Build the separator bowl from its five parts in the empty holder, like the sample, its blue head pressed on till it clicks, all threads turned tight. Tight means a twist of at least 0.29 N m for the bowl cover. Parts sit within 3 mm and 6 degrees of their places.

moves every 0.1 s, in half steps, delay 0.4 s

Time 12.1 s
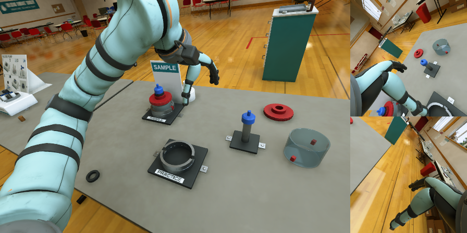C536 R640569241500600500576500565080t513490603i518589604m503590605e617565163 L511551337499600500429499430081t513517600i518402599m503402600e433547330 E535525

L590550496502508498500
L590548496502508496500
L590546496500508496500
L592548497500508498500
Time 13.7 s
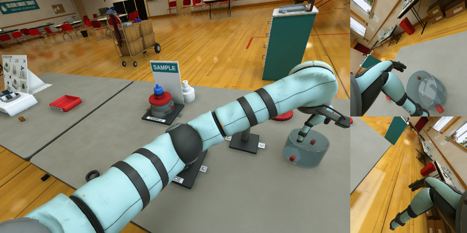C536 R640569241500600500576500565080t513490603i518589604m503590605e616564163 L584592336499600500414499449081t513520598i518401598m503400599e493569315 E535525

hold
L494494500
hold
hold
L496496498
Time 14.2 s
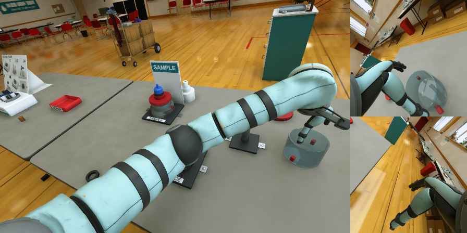C536 R640569241500600500576500565080t513490603i518589604m503590605e616564163 L584592336500600500414500449081t513520598i518401598m503400599e493570315 E535525

hold
L496498498
L496506498
L496516498
L496524498
L496528498
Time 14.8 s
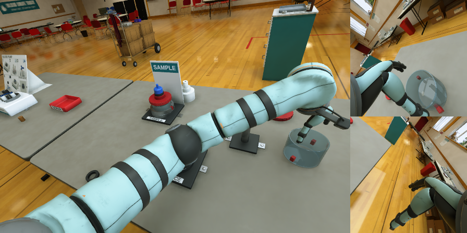C536 R640569241500600500576500565080t513490603i518589604m503590605e616564163 L583592336500600500414500449081t513520598i518401598m503400599e493570315 E535525

L496524498498498498500
L496516498
L496508498500500500500
hold
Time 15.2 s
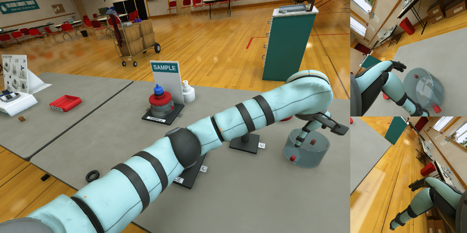C536 R640569241500600500576500565080t513490603i518589604m503590605e616564163 L583596336500600500414500449081t513520598i518401598m503400599e492572315 E535525

hold
Lt500498502i500504503m500502502
Lt500493505i500510506m500508505
L498496500t500489506m500512506
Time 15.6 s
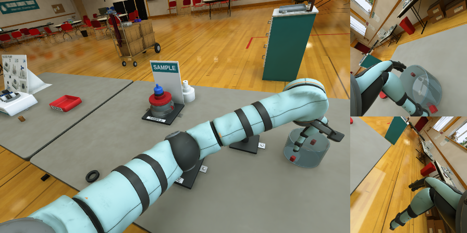C536 R640569241500600500576500565080t513490603i518589604m503590605e616564163 L583600335500600500414500448081t513520598i518401598m503400599e491575315 E535525

Li500507503m500507503
Lt500496502i500502501m500505502
Lt500488504i500508503m500502500
Lt500469506i499520505m500508501
Lt501452503i499532505m500515501
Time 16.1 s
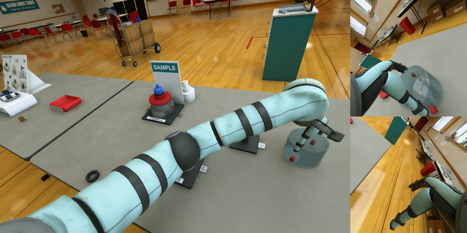C536 R640569241500600500576500565080t513490603i518589604m503590605e616564163 L583600335500600500414500448081t513516601i518407603m503407604e492574315 E535525

Lt502446501i499535505m500517501
Li499534504
L496496500t502448500
L492480500500502498500t502449501i498533504
L482462498500504498500t501451501i498532504
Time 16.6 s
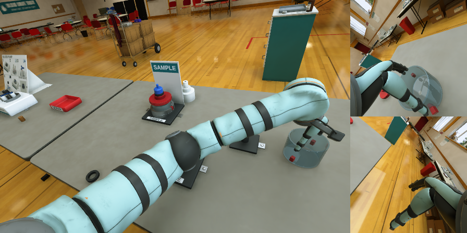C536 R640569241500600500576500565080t513490603i518589604m503590605e617565163 L584600335500600500414500448081t513513602i518409604m503411605e492574315 E535525

L450458491500512498500
L418464484498522496500t501454502i499530505m501515501
L397476483498528494500t500519497i501488498m500494500
L391484483498530494500i501477497
L412488486496526498500
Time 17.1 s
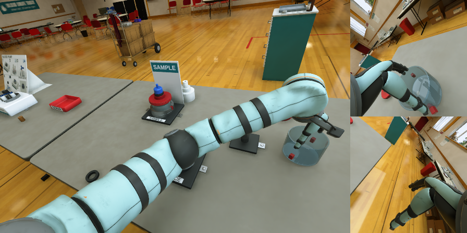C536 R640569241499600500576501565080t513490603i518589604m503590605e616564163 L582596335500600500414500449081t513513602i518409604m503410605e490573316 E535525

L456492493
L490496496498504502500
hold
hold
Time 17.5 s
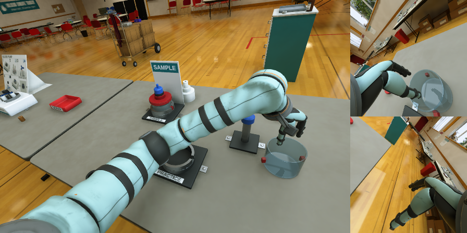C536 R640569241500600500576500565080t513490603i518589604m503590605e617565163 L565591332504600500407504464052t513486607i517426608m503419606e471579323 E535525

hold
L506498498500496500500t500503499i500495498m500496499
L516502494502492502500t500509496i500490495m500491496
L522504491504490504500t498512494i500485492m500487494
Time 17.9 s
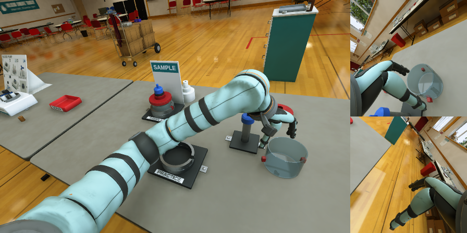C536 R640569241500600500576500565080t513490603i518589604m503590605e616565163 L557590330505600498404504472080t513508604i518416606m503414606e467580324 E535525

L522502493502490504500i500488493
L522502493502490504500t501506497
L518504494502490504500
L508510496
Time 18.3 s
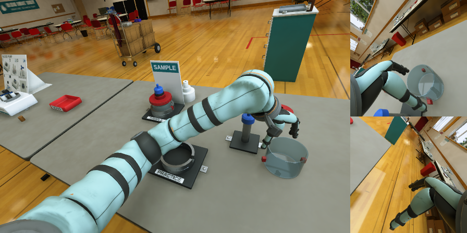C536 R640569241500600500576500565080t513490603i518589604m503590605e617565163 L559591330504600498405503469081t513511603i517413605m503410604e469579324 E535525

L500516498
L498524500
L498528500
L496524498
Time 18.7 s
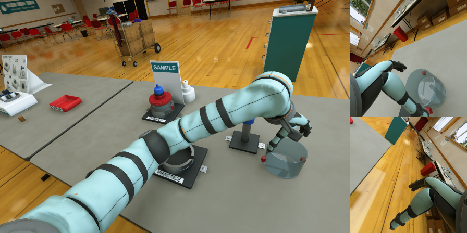C536 R640569241500600500576500565080t513490603i518589604m503590605e616565163 L564592329500600500408500462081t513520598i518402599m503400600e475578323 E535525

L496518498
hold
hold
hold
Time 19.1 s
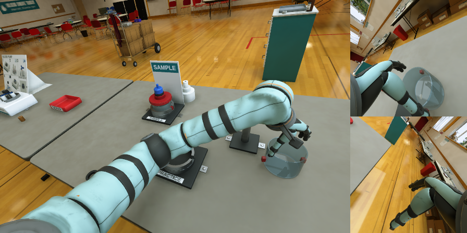C536 R640569241500600500576500565080t513490603i518589604m503590605e617565163 L565598329500600500408500461081t513521598i518401598m503400599e474581321 E535525

Lt500494503i500504503m500506504
Lt500488506i500509506m500512506
Li500510506m500512505
Lt500493503i500507503m500506502
Lt500490503i500508503m500501500
